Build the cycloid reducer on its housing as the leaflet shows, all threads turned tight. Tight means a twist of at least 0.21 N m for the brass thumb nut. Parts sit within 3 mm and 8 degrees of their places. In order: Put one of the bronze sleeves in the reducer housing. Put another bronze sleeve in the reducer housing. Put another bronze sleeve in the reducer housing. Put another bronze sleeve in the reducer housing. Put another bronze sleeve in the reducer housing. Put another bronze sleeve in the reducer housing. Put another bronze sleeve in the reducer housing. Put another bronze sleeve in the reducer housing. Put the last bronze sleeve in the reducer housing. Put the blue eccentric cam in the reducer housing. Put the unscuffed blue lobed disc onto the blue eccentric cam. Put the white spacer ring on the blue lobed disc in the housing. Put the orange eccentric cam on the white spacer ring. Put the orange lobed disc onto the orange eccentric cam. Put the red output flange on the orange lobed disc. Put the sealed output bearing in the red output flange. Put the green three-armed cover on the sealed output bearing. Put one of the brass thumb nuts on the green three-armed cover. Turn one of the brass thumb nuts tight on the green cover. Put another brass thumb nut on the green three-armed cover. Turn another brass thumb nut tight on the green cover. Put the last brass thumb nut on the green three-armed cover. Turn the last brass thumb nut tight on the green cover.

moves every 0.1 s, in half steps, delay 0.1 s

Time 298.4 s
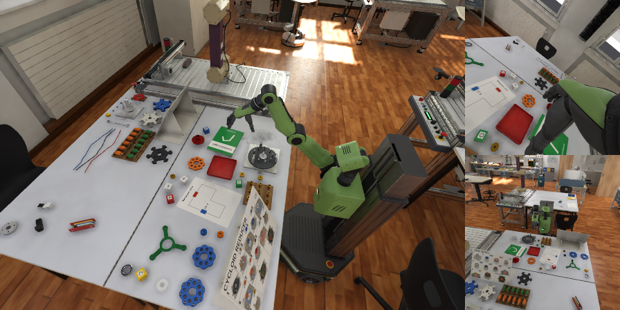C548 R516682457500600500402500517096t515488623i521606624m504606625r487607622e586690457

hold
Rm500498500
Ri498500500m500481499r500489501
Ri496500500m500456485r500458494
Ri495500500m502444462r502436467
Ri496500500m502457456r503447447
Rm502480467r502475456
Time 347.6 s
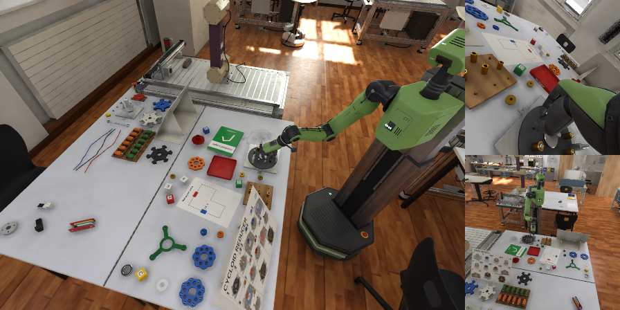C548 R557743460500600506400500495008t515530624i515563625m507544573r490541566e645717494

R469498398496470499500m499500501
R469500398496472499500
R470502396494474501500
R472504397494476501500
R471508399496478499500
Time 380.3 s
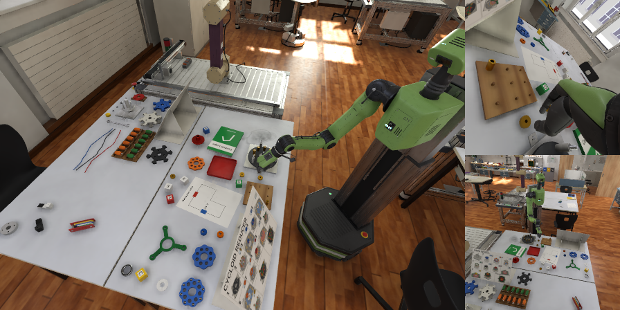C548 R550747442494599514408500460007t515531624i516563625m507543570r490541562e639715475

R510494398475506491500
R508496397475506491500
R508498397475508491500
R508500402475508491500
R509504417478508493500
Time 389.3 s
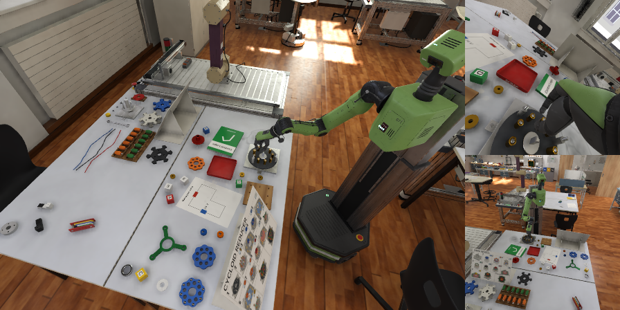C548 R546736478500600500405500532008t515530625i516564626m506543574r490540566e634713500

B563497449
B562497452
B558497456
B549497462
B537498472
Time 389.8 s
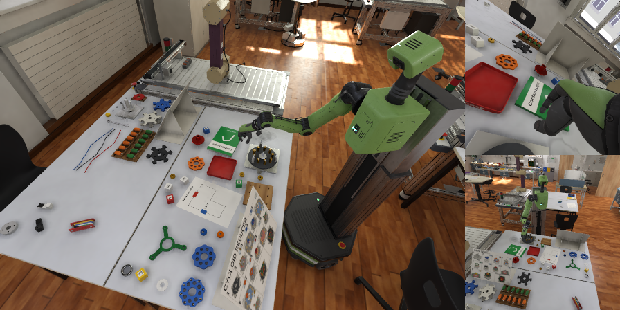C548 R524737494500600500412500547008t515530625i516564626m506543574r490540566e615713501

B522499485
R504496498 B509499497
B504499509
R503496499500500500500 B506499521
R498500499 B512499534
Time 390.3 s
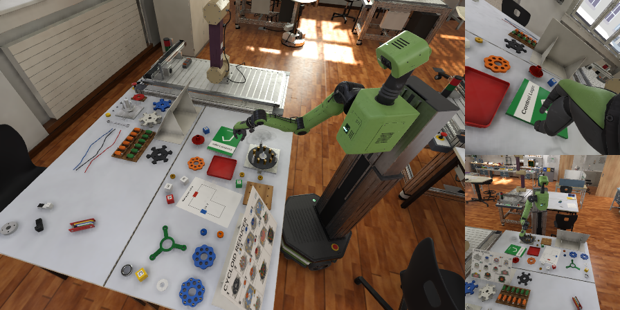C548 R518736496500600500413500550008t515530625i516564626m506543574r490540566e607714502

B518500545
R495502497 B522500556
B525500565
B528501572
B531501580
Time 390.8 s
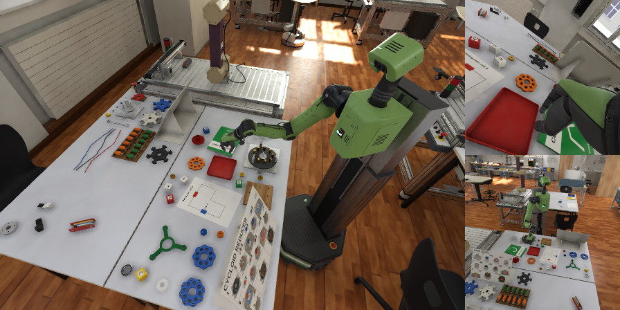C548 R498736467500600500406500534008t515530625i516564626m506543574r490540566e588714490

B532502585
R499500497 B533502587
B533502588
B533502585
B531502582
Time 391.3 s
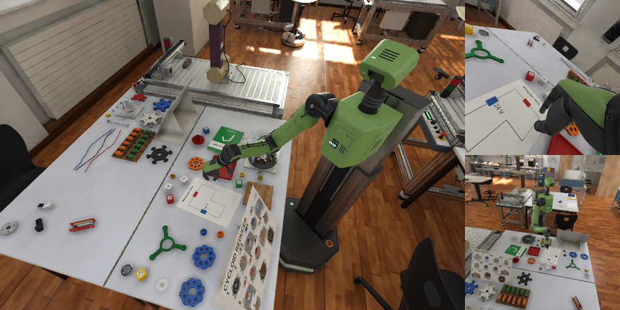C548 R480736415501600500400501505008t515530625i516564626m506543574r490540566e559713463

B529502577
B526502569
B523502560
B519501549
B515501537
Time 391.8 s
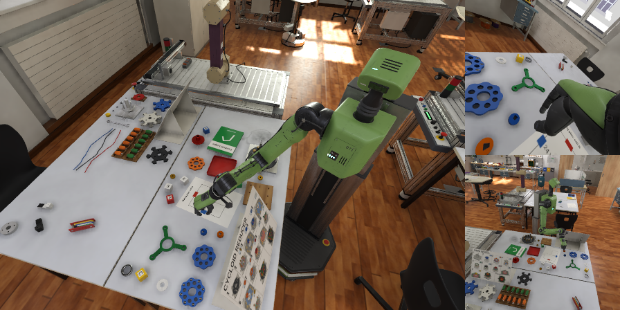C548 R476736368501600500402501481008t515530625i516564626m506543574r490540566e541713432

R501500503 B510501524
B505501511
hold
R501498503
hold
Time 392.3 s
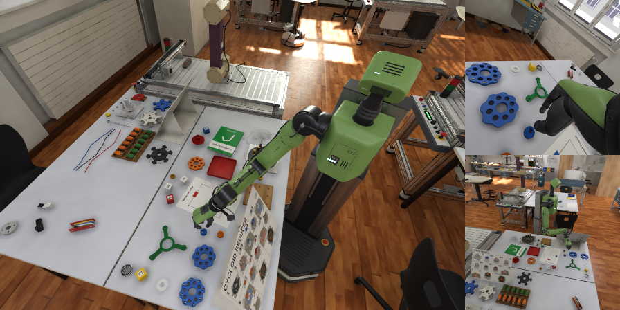C548 R477736357500600500403500475008t515530625i516564626m506543574r490540566e537713422

hold
hold
hold
R498516506t500493500i499506500 B500500500
R495534511500502500500t500492500i499508500
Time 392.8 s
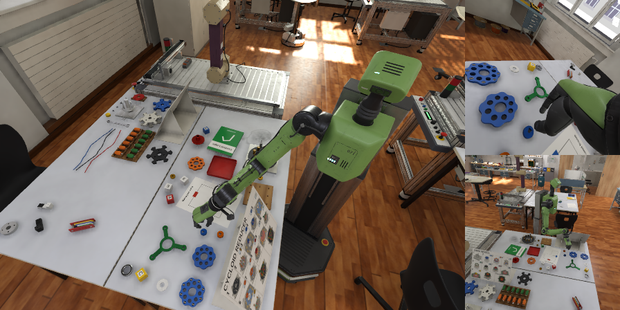C548 R477736357500600500403500476008t515530625i516564626m506543574r490540566e537713423

R492556519
R490568522
R492564519i500501500
R494548513499498502500
R498526506
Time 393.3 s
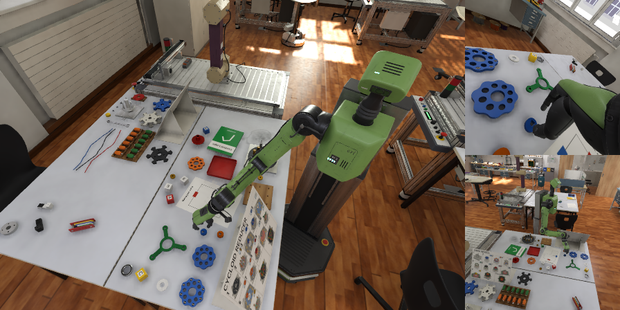C548 R475751362501600500403501476020t515523625i515571626m506544574r490540566e540715428

R499510502
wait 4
R500498500
hold
hold
hold
R501502503491512499500
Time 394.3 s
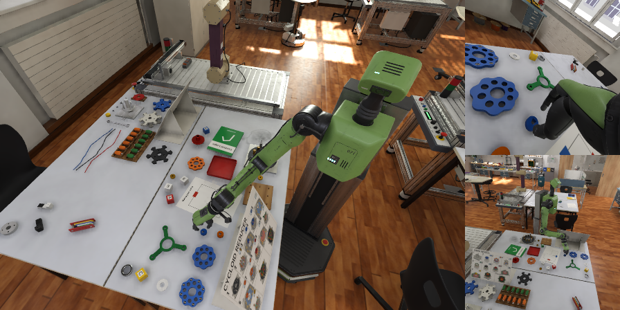C548 R475753362500600500403500476020t515522625i515571626m506544574r490540566e541715429

R499506504483524496500
R499508504479528496500
R499508504478528497500
R501508506475526498500
R502508504474524499500
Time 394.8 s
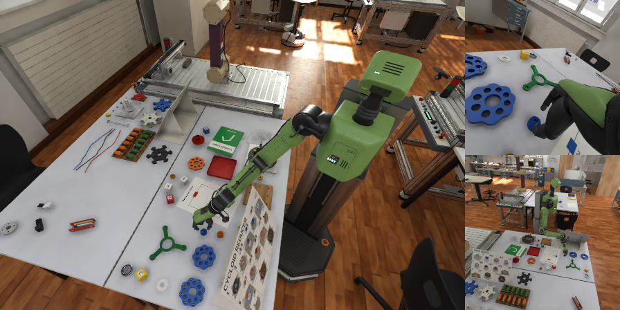C548 R474754362501599486400500493020t515522625i515571626m506544574r490540566e542715431

R504510505473520501500
R501510506472518503500
R501512506469514503500
R501514506469512503500
R503516507472506503500
